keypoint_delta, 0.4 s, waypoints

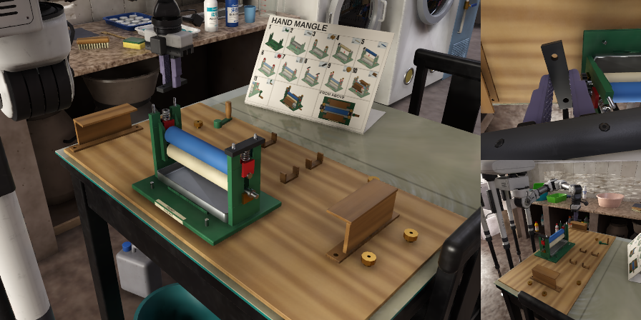R -168 390 1082, 0 100 0, 82 0 -57, 21. Base. Camera 609, 0 49 87, 100 0 0

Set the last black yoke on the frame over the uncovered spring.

R496474410519501488479500506 B500500500
